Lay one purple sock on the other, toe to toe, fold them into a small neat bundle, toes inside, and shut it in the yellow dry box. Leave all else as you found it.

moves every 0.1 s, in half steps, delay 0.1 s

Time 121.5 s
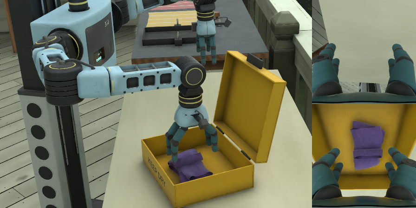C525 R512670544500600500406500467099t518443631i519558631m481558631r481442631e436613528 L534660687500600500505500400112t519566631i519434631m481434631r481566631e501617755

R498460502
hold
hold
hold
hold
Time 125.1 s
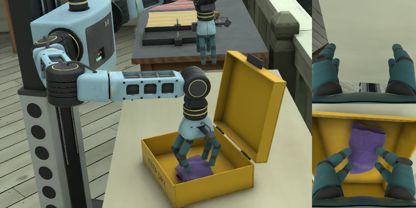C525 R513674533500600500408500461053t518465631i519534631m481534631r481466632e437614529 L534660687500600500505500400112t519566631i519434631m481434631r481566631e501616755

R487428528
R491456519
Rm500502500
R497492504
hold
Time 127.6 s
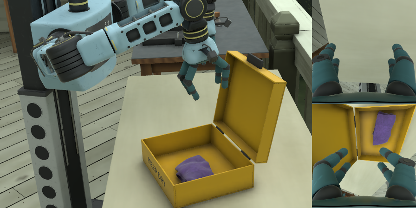C525 R525625549521597508408523467064t518460631i519540631m481540631r481461632e443598535 L534660687500600500505500400112t519566631i519434631m481434631r481566631e501616755

R590428534509500469500
R603460538509500473500
R609484539508500477500
R594498533505500483500
R569502524502500486500
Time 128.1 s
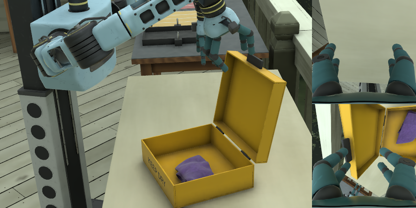C525 R543613555537592514414540469064t518460631i519540631m481540631r481460632e453595542 L534660687500600500505500400112t519566631i519434631m481434631r481566631e501616755

R538502515
R517502507
hold
hold
R498500498500500498500
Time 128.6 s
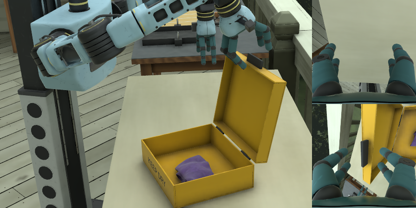C525 R552613559542589515416545469064t518460631i519540631m481540631r481460632e459595546 L534660688500600500505500400112t519566631i519434631m481434631r481566631e501616755

hold
R498504500
R502514502
R506530503500502502500
R511548504499502506500
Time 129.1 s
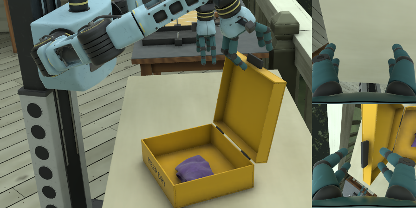C525 R553614559543589515416546470064t518460631i519540631m481540631r481460632e459595546 L534660688500600500505500400112t519566631i519434631m481434631r481566631e501616755

R508558503499502508500
R498562500496500510500
R479554492496500510500
R454536484497500508500e469510468
R429516477e445504454
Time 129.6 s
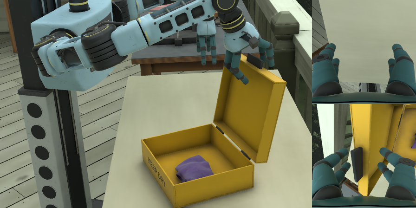C525 R553625559538591514414541470064t518460631i519540631m481540631r481460632e460599545 L534660688500600500505500400112t519566631i519434631m481434631r481566631e501616755

R408498470500500500500
R395490463503500496500
R389490460504500490500r500500499
R385496460507500485500
R383504459509498481500
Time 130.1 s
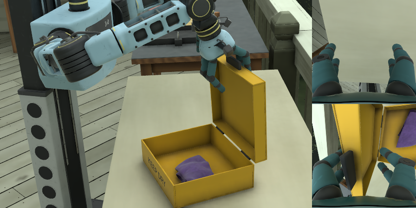C525 R536626553540591513414542470064t518460631i519540631m481540631r481460631e443601533 L534660688500600500505500400112t519566631i519434631m481434631r481566631e501616755

R381514461510498477500
R381528461510498475500
R385542462510500475500
R391556463510500477500
R400566466510500479500
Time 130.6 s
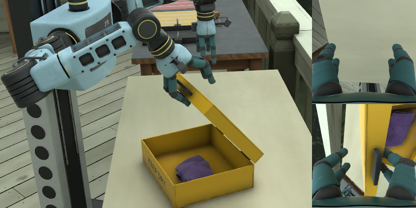C525 R510631543556581519424559473064t518460631i519540631m481540631r481460631e405615526 L534660687500600500505500400112t519566631i519434631m481434631r481566631e501616755

R410576470507498481500
R423584476507498483500e389544544
R436588481505500485500e405538544
R450586485504500487500e428532540
R461582489504500489500
